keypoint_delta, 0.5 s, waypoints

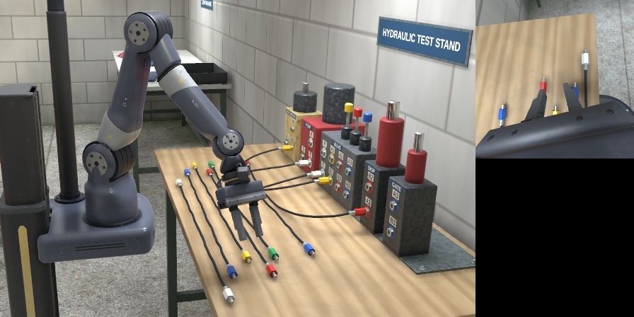R 42 587 1245, 26 86 -43, -86 1 -51, 36. Base. Camera 694, 1 30 95, 100 -2 0

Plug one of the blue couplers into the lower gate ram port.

R475541499472501474460501504 B500500500
